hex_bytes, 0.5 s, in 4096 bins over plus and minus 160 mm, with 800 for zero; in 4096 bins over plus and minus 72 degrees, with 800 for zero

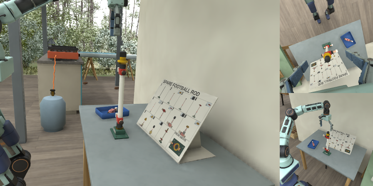R -115 -21 973, 1 100 0, -24 0 97, 138. Base. Camera 453, 2 23 97, 100 -7 0

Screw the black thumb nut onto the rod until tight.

B8386266080080080000B800800800
